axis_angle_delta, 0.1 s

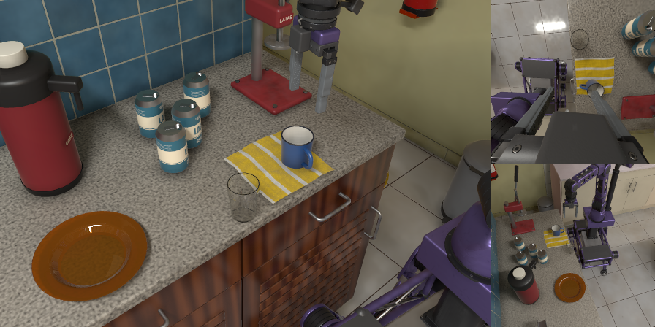R 276 -307 270, 2 -1 -100, -4 -100 1, 74. Camera 745 247 726, -39 -64 -66, -85 52 0

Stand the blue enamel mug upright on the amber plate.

position: -0.9 -0.7 -1.2; rotation: -0.33 -0.28 -0.90 7.2; gripper: 7.4
